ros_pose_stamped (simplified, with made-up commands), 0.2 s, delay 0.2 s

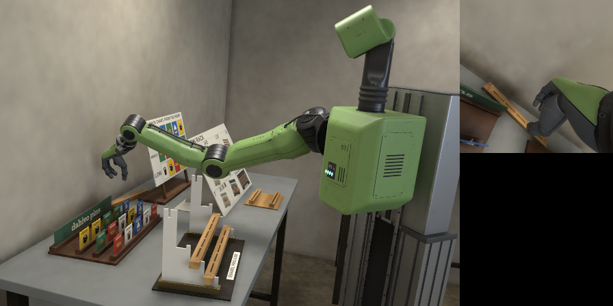R 549 -626 126, -25 -21 -95, 66 -75 0, 34, tips 15 21 125, 21 73 125, 4 68 121, -9 33 68. Base. Camera 754 741 552, -40 -88 -23, -91 40 7
pose: {position: {x: 0.5487, y: -0.6260, z: 0.1265}, orientation: {x: 0.923, y: 0.346, z: -0.155, w: 0.057}}
gripper: {position: 0.0343}
thumb: {thumb_x: 0.0150, thumb_y: 0.0207, thumb_z: 0.1246}
index: {index_x: 0.0209, index_y: 0.0725, index_z: 0.1250}
middle: {middle_x: 0.0043, middle_y: 0.0675, middle_z: 0.1209}
ring: {ring_x: -0.0088, ring_y: 0.0328, ring_z: 0.0675}
base: {forward: 0.0000, left: 0.0000, turn_left: 0.000}

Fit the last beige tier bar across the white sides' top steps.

pose: {position: {x: 0.5489, y: -0.6257, z: 0.1260}, orientation: {x: 0.923, y: 0.346, z: -0.155, w: 0.057}}
gripper: {position: 0.0367}
thumb: {thumb_x: 0.0152, thumb_y: 0.0210, thumb_z: 0.1238}
index: {index_x: 0.0208, index_y: 0.0723, index_z: 0.1250}
middle: {middle_x: 0.0043, middle_y: 0.0728, middle_z: 0.1253}
base: {forward: 0.0112, left: -0.0003, turn_left: -0.059}
